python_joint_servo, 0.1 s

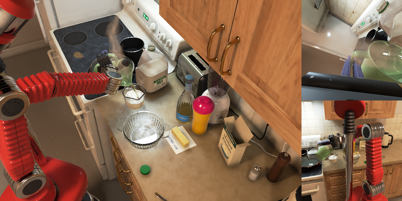R joints -59 4 116 -87 -59 -45, 109 606 271, -50 84 -22, 36 -3 -93, 9. Camera 662 -379 1137, -21 65 -73, 95 31 0
arm.servo_j([-1.036, 0.077, 2.019, -1.520, -1.026, -0.784])
arm.gripper.move(0.009)

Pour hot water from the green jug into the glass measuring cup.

arm.servo_j([-1.031, 0.077, 2.016, -1.518, -1.034, -0.779])
arm.gripper.move(0.000)
